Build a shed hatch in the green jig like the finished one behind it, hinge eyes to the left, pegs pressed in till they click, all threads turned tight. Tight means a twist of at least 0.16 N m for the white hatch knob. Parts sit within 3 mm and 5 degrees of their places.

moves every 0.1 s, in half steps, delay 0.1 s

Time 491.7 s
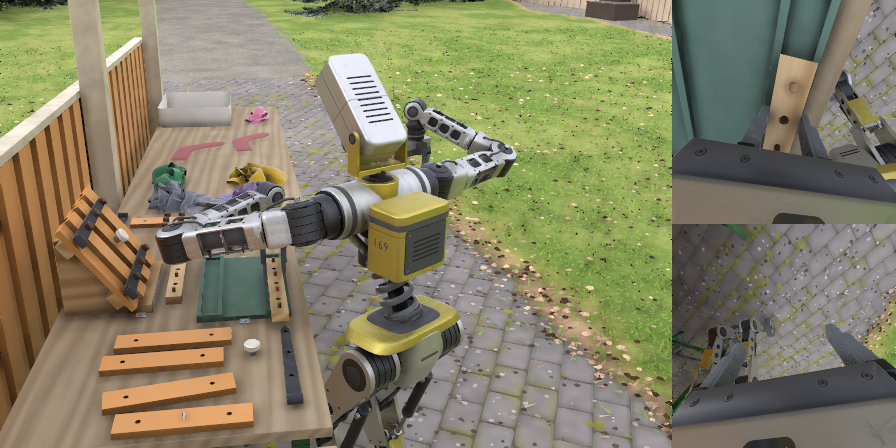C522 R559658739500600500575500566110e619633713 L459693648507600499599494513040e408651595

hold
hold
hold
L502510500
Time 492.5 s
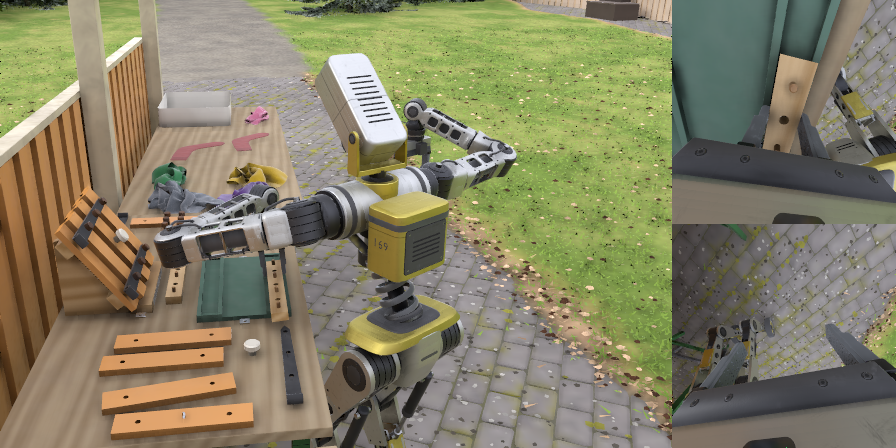C522 R559658739500600500575500566110e619633713 L459696647510600499598490515040e409652593

L500504502497500513500
L499506504499502513500
L499508504500502508500
L500510502503502503500
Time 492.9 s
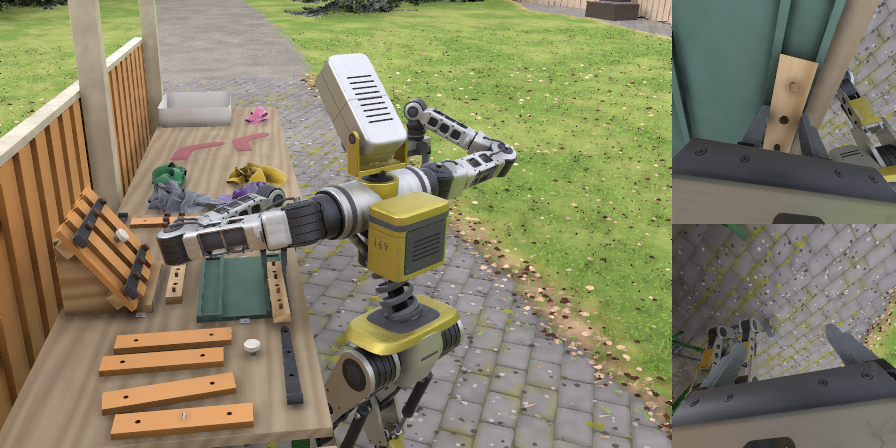C522 R559658740500600500575500566110e619633713 L459697648502600498599498515040e409653597

L500510500504504501500
L500510498504502501500
L500510498504502501500
hold
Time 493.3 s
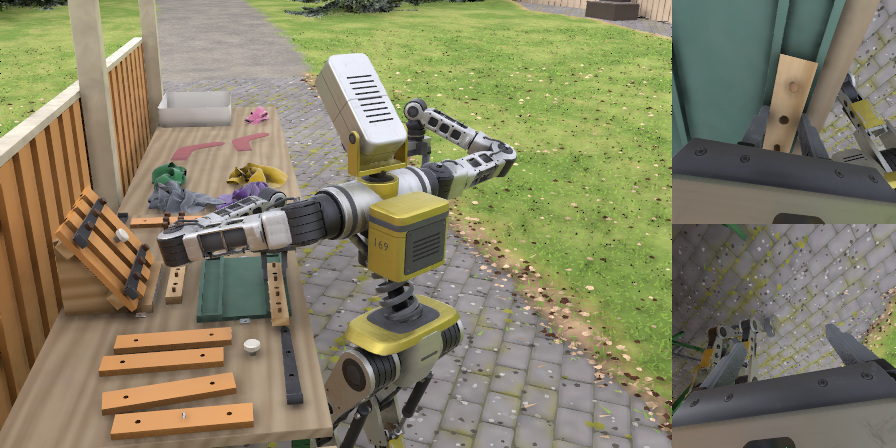C522 R559658739500600500575500566110e619633713 L459699648501600502599499513040e409653596

hold
L500496498500500500500
L500484498498500498500
L502472498495502489500
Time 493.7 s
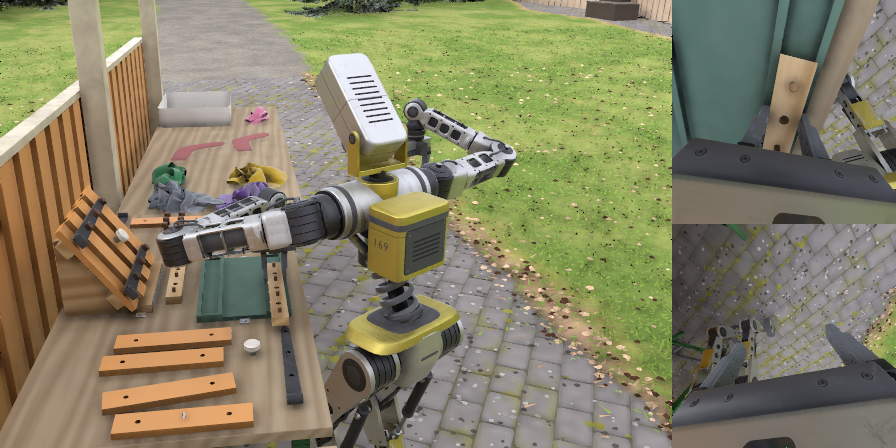C522 R559658739500600500575500566110e619633713 L459697648501600502599499514040e409653596

L503472495494504481500
L501484496495502487500
hold
hold
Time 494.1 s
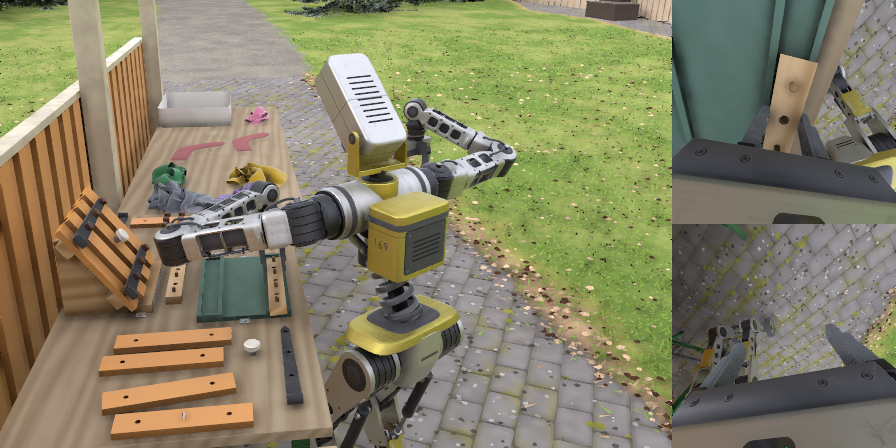C522 R559658739500600500575500566110e619633713 L459693647510599498599490512040e408651594

L500506500
L500514500502498502500
L498512500502494502500
L498504498500492502500
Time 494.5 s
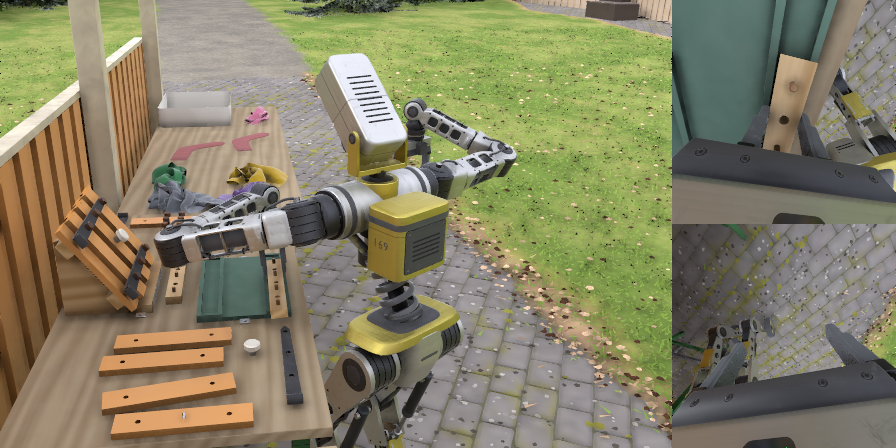C522 R559658739500600500575500566110e619633713 L459696648509600500599491514040e409652593

L500502500497496507500
L500504502497500513500
L501506506497502513500
L499510506499502506500
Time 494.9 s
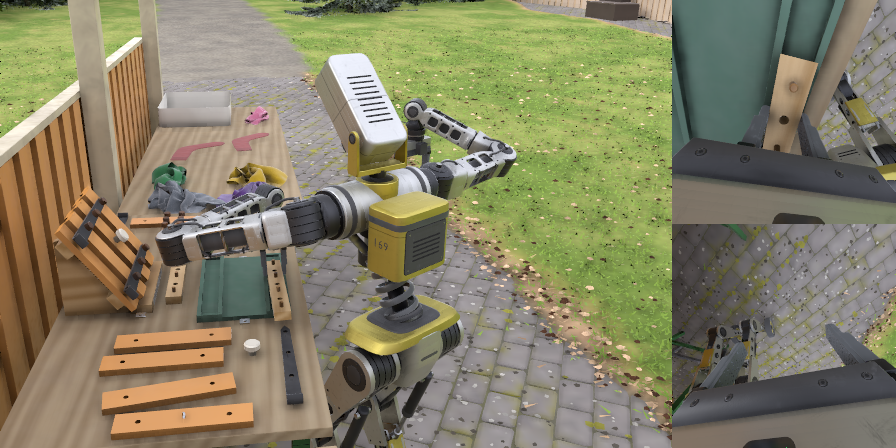C522 R559658740500600500575500566110e619633713 L459696648501600499599499516040e409653597

L500512502502504502500
L500510498504504501500
L502508498504502501500
L500508498504500501500
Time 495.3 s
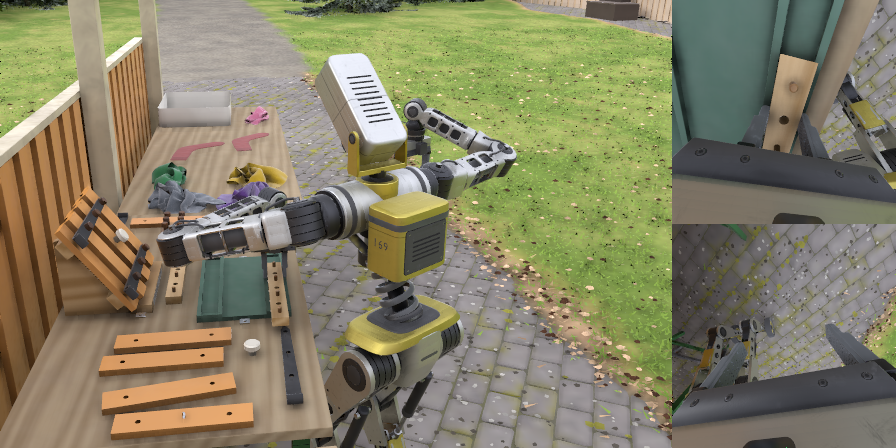C522 R559658739500600500575500566110e619633713 L459698648500600502599499513040e409654596

hold
hold
hold
L501504504
L498500511500500500500
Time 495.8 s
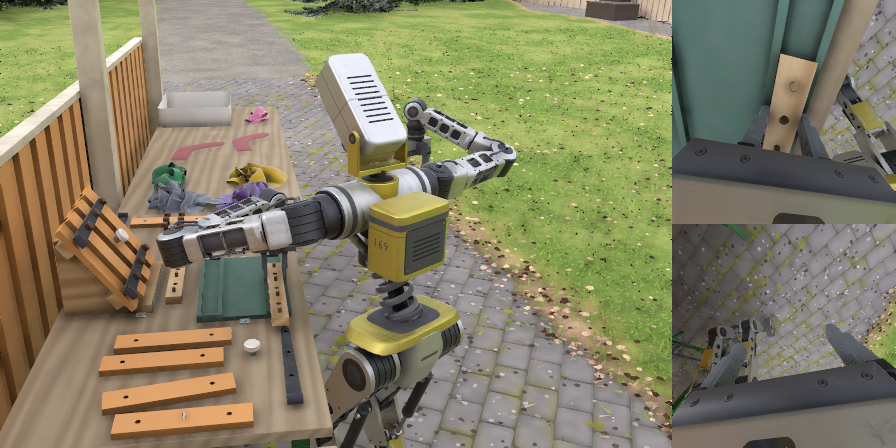C522 R559658739500600500575500566110e619633713 L459699648500600503599500514040e409654595

L496500528
L495500540
L492500549e504494538
L492500555
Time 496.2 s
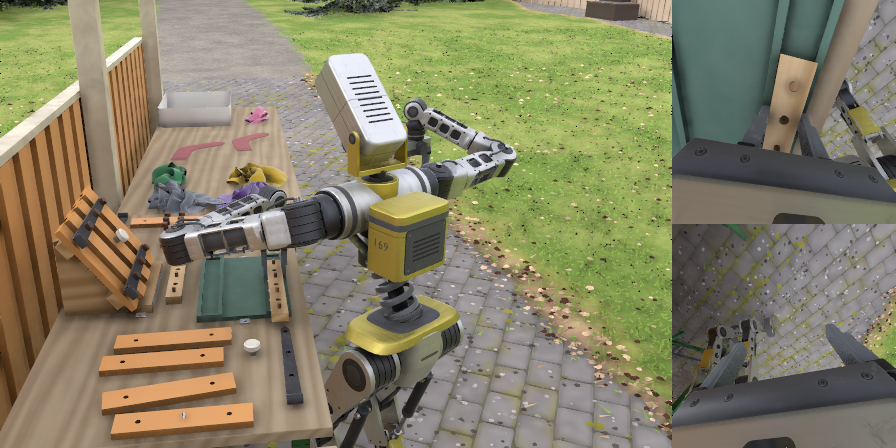C522 R559658739500600500575500566110e619633713 L458699656500600503599500514040e410653602

L492500557
L493500553
L495500542
L495500532
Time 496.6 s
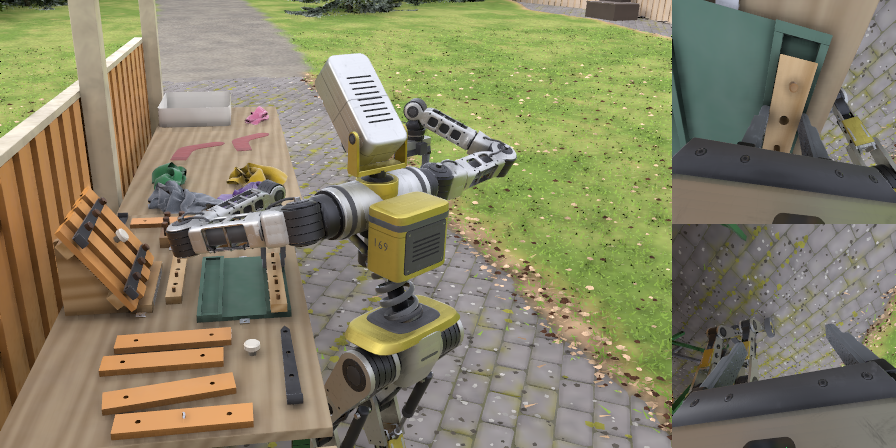C522 R559658739500600500575500566110e619633713 L456699668500600503599500514040e412653610

L497500521
L499500513
L499502506502500500500
L500504502504500499500
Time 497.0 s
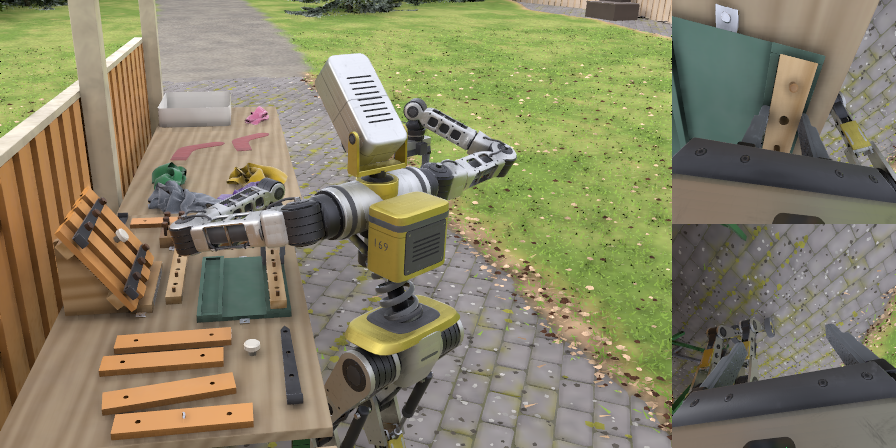C522 R559658739500600500575500566110e619633713 L456699671500600504599499514040e413653612

L500506502504500499500
L500506500502500500500
L500504500502500500500
hold
hold
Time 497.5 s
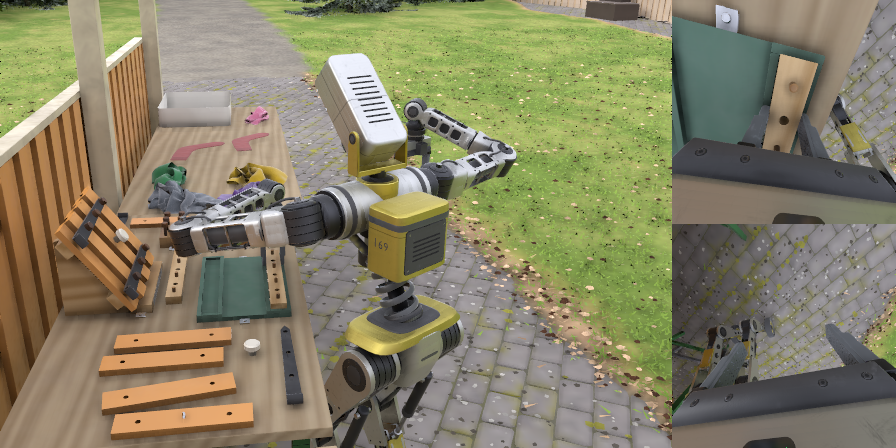C522 R559658739500600500575500566110e619633713 L456699671500600506599500514040e412654611

L500500500500500500500
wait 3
R480496494500490500500 L500500500500500500517
R457494489500478500500 L500496500
R431496485500466500500 L500480500502500500500
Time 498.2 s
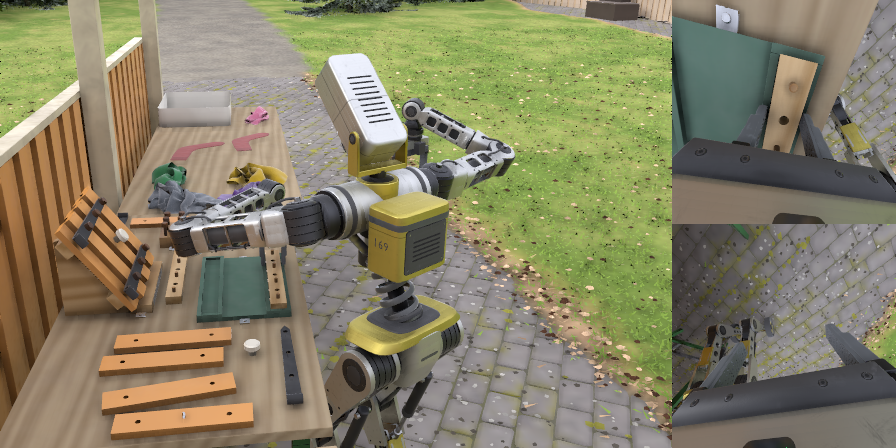C522 R556657739500600500572500570110e618633714 L456699671500600506599500514057e412654611

R411500479500458500460 L497460495
R405510476500456500460 L484444473500500500500
R407520478500456500460 L470434449498500498500
R409530479500456500483 L463432433496500499500
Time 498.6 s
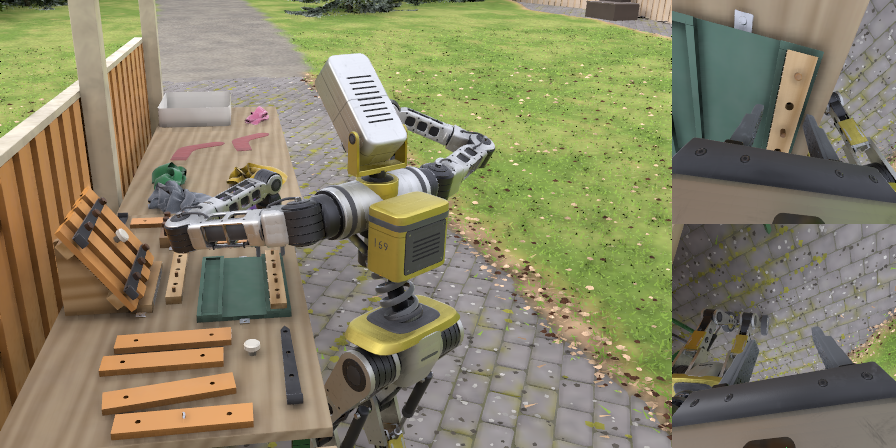C522 R534659734500600500542500591066e601630726 L452687665500600506599499514057e410648606

R413538478500458500500e429494532 L459436427496502501500e481444422
R422542480500462500500 L457440428496500501500e486442417
R433538484500468502500 L459440425496500499500
R451534490500476502500 L456444424496500499500
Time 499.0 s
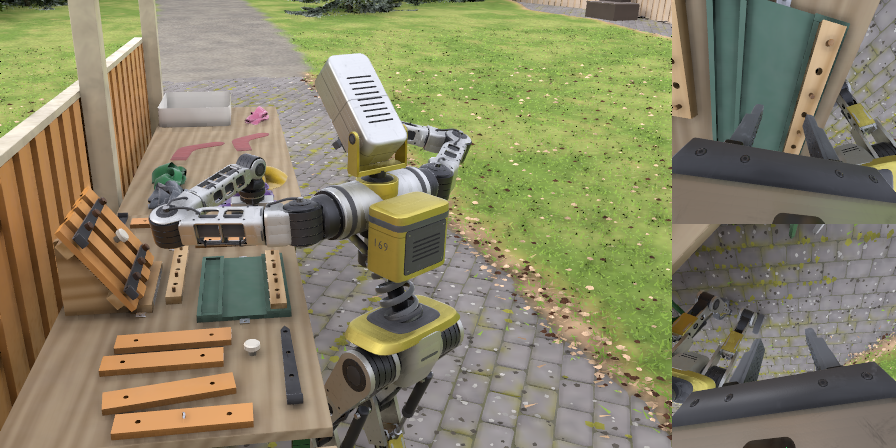C522 R517668730501600500514500599058e587630733 L443673649500600504599499514057e407638587

R468526493500484500500 L456454424496500501500
R485514495500492500500 L459480425496500501500
L461506433496500499500
R500500500 L470520449496500499500
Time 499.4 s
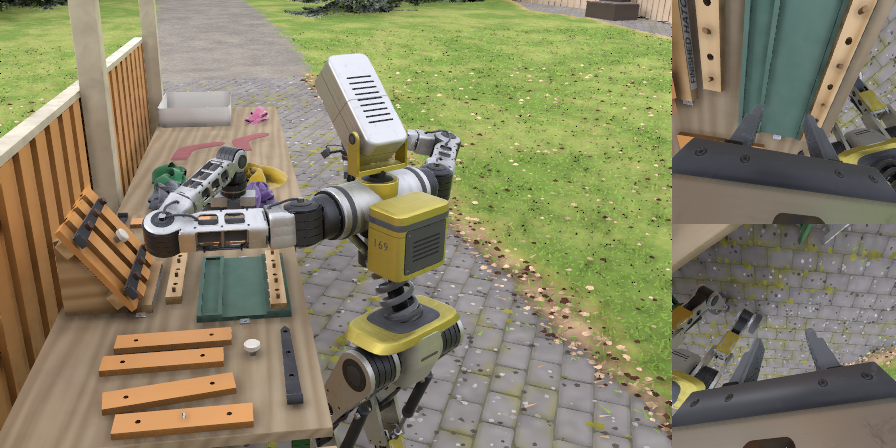C522 R512671728501600500506500600058e583631734 L435668634500600502599500514057e408635572

L480522465
L490516484
hold
L500500500
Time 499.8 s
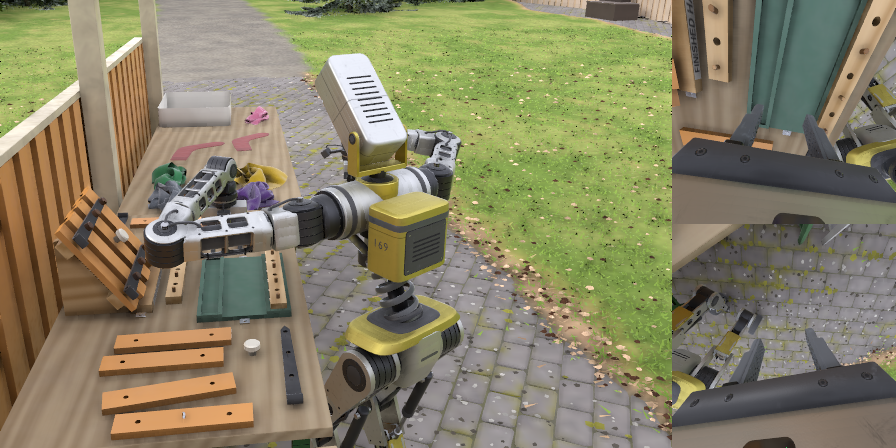C522 R512671729500600500507500600058e583631734 L431672628500600500599500514057e412636561

hold
B500500499
B500500493
B500500481
L500500502 B500500467
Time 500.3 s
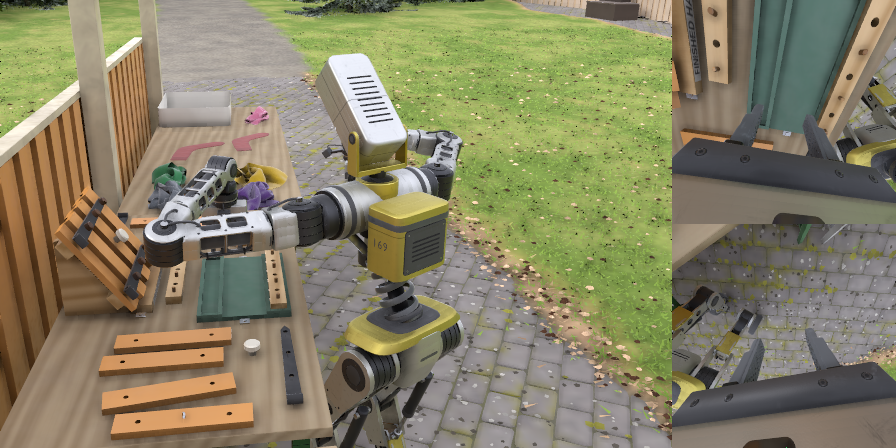C522 R515671729500600500509500600058e586631732 L431672630500600500599500511057e410636564

R502500502 B500500455
L500500502 B500500444
B500500436
B500500431
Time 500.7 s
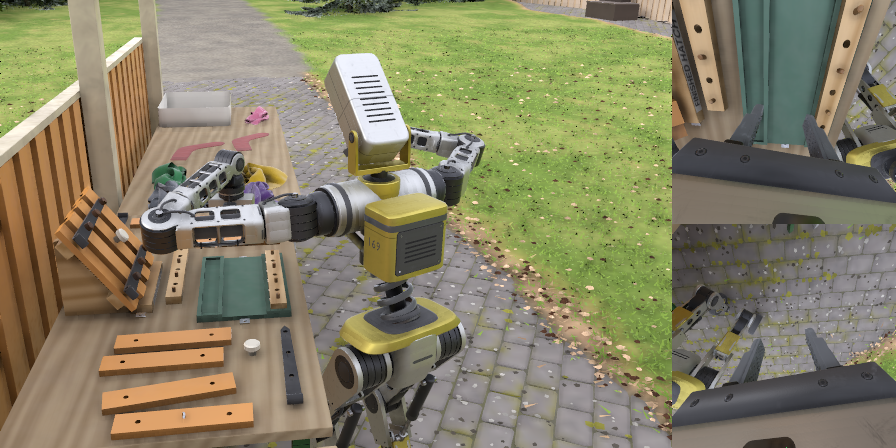C522 R535671730500600500526500597058e605631722 L435672647500600500600500495057e404636585

B500500428
R502500500 B500500428
B500500431
B500500436
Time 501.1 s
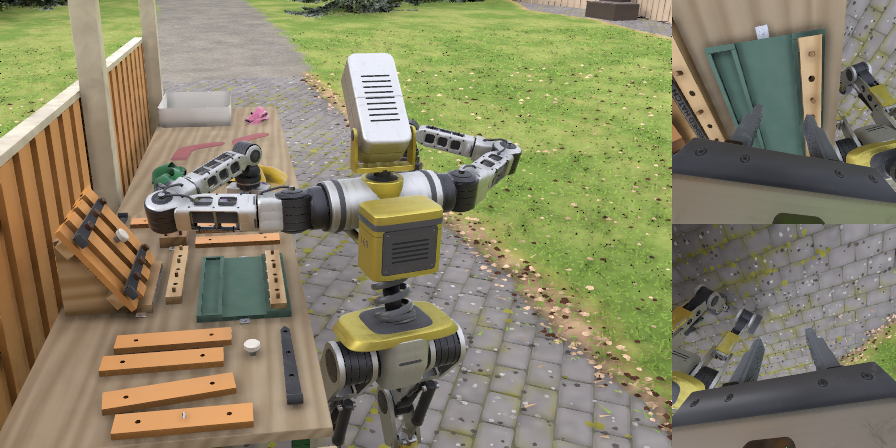C522 R560671727500600500546500589058e626631703 L445672667500600500596500473057e400636614

L500500500 B500500443
R498500500 B500500453
B500500465
R498500500 B500500479
